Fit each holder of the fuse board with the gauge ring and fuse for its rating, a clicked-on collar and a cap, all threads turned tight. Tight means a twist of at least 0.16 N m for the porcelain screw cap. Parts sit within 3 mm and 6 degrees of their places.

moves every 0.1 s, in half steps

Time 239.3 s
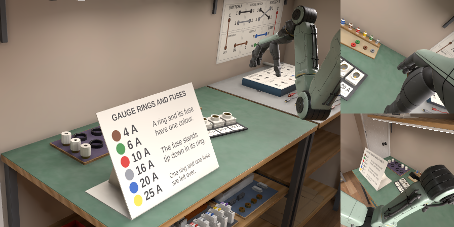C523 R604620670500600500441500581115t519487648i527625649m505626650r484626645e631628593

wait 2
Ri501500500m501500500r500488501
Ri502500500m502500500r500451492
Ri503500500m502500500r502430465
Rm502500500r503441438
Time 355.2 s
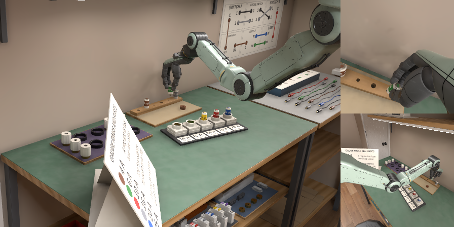C523 R512656701500600500441500581012t519539648i531570650m508572650r487552568e578620610

R524468421t502511497i498493498
R528480407t502513497m499494498
R529490401
R530496399
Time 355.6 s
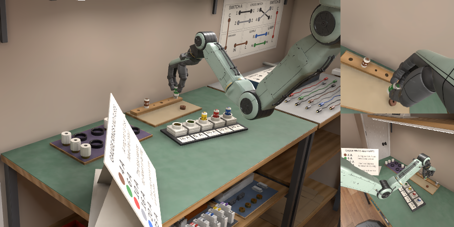C523 R518651680499600501441499581012t519540649i531570650m508571650r487552568e583632597

R533500396
R533502396
R532502395
R532502395
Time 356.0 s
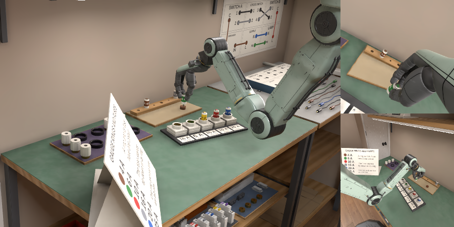C523 R526651657499600501441499581012t519540649i531570650m508571650r487552568e591642581

R531504397
R530508403
R524516428
R512524456
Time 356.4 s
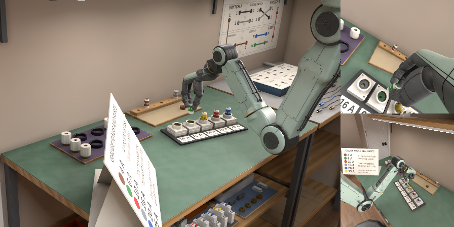C523 R532654639500600501441499581012t519540649i531570650m508571650r487552568e599648567

R505518479
hold
hold
hold
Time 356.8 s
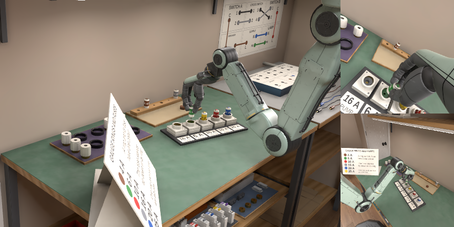C523 R532655637500600500441500581012t519540649i531570650m508571650r487552568e601648565

R500514500
R499528498
R499532498
R500530500
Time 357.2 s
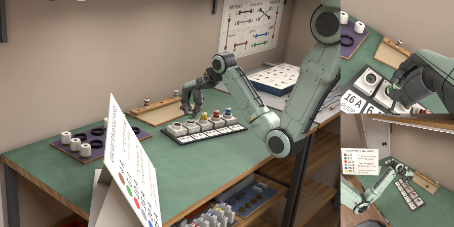C523 R532661637500600500441500581012t520540649i531570650m508571650r487552568e602649563

R500526500t501512496
R500518500
R500510500
hold
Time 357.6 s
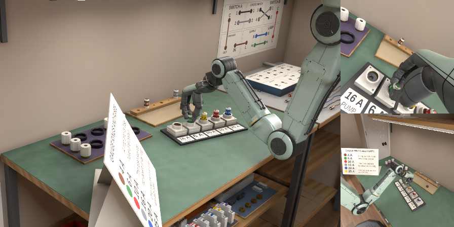C523 R532664637500600500441500581012t519539648i530570650m508571650r487552568e604650561

hold
Rt500506499i500496499m500497499
Rt500501500i500501500m500500501
Rt500499500m500501500
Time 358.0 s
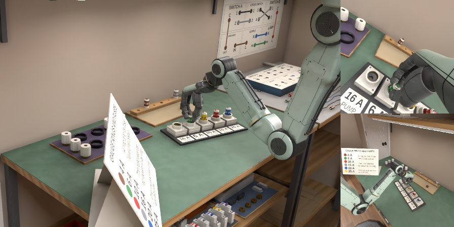C523 R532664637500600500441500581014t519538649i531571650m508572651r487552568e604650561

hold
Rt500499500i500501500m500501500
Ri500502500m500502500
Rt500495500i500506500m500506500r500500501
Rt501493500i500509500m500508500r500498505
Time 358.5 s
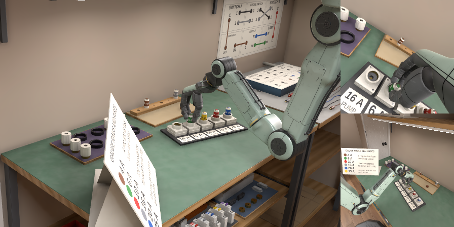C523 R532664637500600500441500581019t519536649i531574650m508574650r487552568e604650561

Rt500495500i500507500m500506500r500499506
Rt500499500i500503500r500499506
Rr500499506
Rr500498505
